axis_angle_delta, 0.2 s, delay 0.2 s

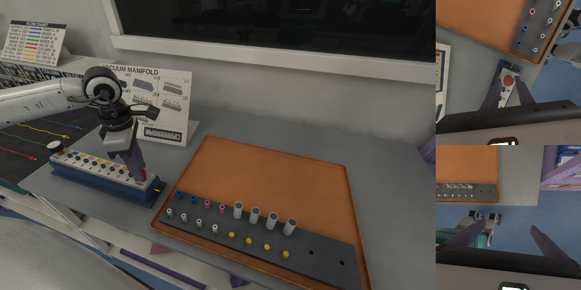R 307 -316 405, 0 0 -100, 0 -100 0, 128. L 354 400 118, 0 0 -100, -79 -62 0, 38. Base. Head 27 42. Camera 145 38 534, 66 34 -67, 45 -89 0

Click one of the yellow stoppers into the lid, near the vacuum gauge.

right position: 0.0 0.0 0.0
left position: -0.2 -3.5 4.4; rotation: 0.00 -0.03 1.00 5.4
base: 0.0 0.0 0.0
head: 0.1 0.0
